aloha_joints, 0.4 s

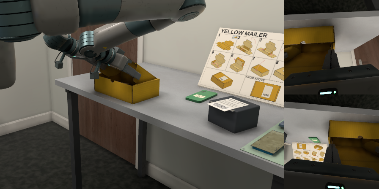R joints 96 20 -120 132 -155 95 129, 610 -67 108, 84 0 -55, 5 100 8, 2. L joints 100 30 -127 136 -161 89 128, 611 140 108, 84 0 -55, -4 100 -7, 2. Torso joints 654. Base. Camera -205 -858 403, 70 65 -31, 69 -73 2
[1.749, 0.515, -2.214, 2.381, -2.807, 1.550, 2.236, 0.02, 1.680, 0.345, -2.094, 2.301, -2.712, 1.653, 2.243, 0.02, 0.654, 0.000, 0.000, 0.000]

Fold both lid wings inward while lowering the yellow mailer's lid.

[1.745, 0.517, -2.213, 2.380, -2.811, 1.548, 2.232, 0.03, 1.679, 0.343, -2.092, 2.298, -2.710, 1.653, 2.241, 0.19, 0.654, 0.000, 0.000, 0.000]
